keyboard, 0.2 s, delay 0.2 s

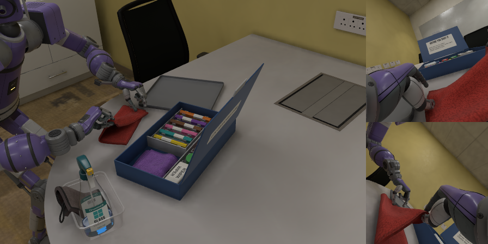R -295 751 1135, 65 57 50, 26 -79 56, 0, tips 16 38 124, 18 53 125, 7 45 63, -10 43 56. L -217 815 1331, 35 82 -46, -83 50 26, 22, tips 15 -21 124, 15 -72 126, 6 -43 74, -10 -40 66. Base. Camera 847, -2 56 83, 100 4 0

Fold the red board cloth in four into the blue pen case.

L> z3
